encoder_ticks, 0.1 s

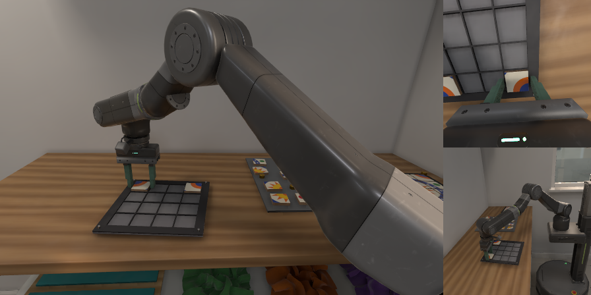R joints -46 66 40 0 75 51, 594 466 29, 0 -1 -100, 8 100 -1, 56. Torso joints 456. Base. Camera -71 276 387, 94 -7 -34, -6 -100 3
1521,2795,2504,2047,2896,2626,56,456,0,0,2048

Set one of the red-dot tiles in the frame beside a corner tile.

1521,2790,2500,2047,2905,2625,56,456,0,0,2048
